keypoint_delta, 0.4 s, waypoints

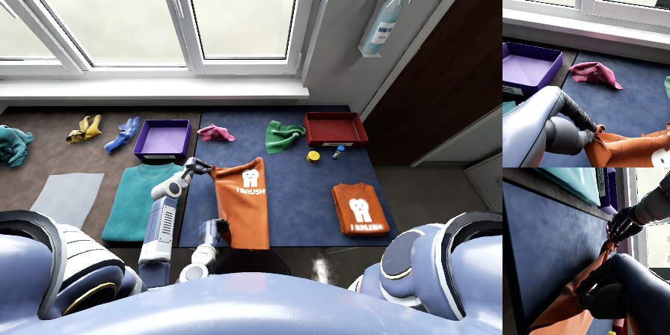R -108 693 126, 49 81 32, -54 0 84, 0, tips 15 47 123, 23 56 127, 4 42 123, -12 47 122, -28 49 109. L -185 678 384, 60 74 30, 45 0 -89, 0, tips 12 -41 124, 22 -50 125, 7 -53 126, -12 -46 122, -28 -49 109. Base. Head 0 60. Camera 776, 0 87 50, 100 0 0

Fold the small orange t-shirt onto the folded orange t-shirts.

R482523497503497507502497506t507536475i496472486m501493495r500501500l501501500 L470523501507491511506491511t510457473i497525487m498515492r500499500l501499500 B500500500
